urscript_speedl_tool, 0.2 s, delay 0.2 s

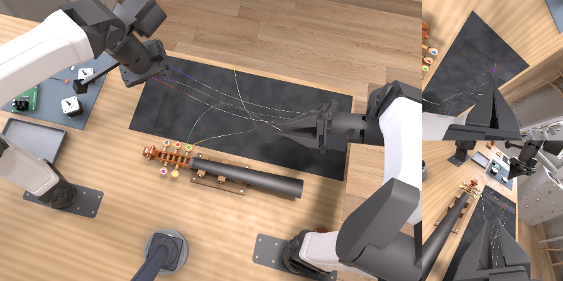R 140 553 216, -86 42 28, -7 -65 76, 16. L -172 617 363, 19 96 21, -29 -15 95, 0. Camera 758, 0 94 33, 100 0 0

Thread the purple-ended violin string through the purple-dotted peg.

speedl(in_tool([0.000, 0.000, 0.000, 0.00, 0.00, 0.00]), a=5) # right
rq_move(202) # right
speedl(in_tool([0.022, -0.224, -0.004, -0.06, -0.77, -0.56]), a=5) # left
rq_move(255) # left
